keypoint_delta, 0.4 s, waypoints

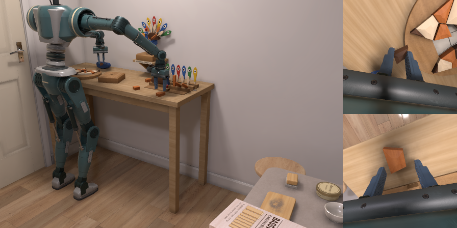R -69 597 2013, -1 100 0, -78 0 63, 58. L -546 554 2578, 0 100 0, -98 0 -21, 23. Base. Camera 643, 0 36 93, 100 0 0

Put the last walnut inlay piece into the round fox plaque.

R500500500 L470494474514500482484501518 B500500500
